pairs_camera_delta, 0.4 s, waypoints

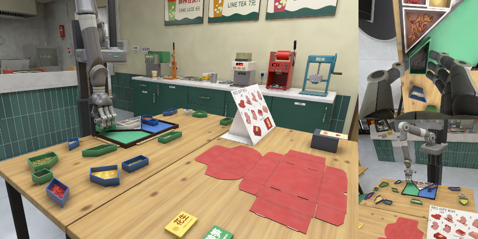R -416 24 1233, 1 97 26, 80 15 -58, 44, tips 0 -34 176, 30 33 178, 0 33 178, -30 33 178. Base. Camera 448, 2 -96 -28

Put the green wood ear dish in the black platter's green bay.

position x=-4 y=+15 z=+6 rotation rx=-0.3 ry=+0.6 rz=-0.2 grip=-15 thumb thumb_x=+0 thumb_y=+9 thumb_z=-2 index index_x=+0 index_y=-5 index_z=-1 middle middle_x=+0 middle_y=-5 middle_z=-1 ring ring_x=+0 ring_y=-6 ring_z=-1 | base forward=+0 left=+0 turn_left=+0.0
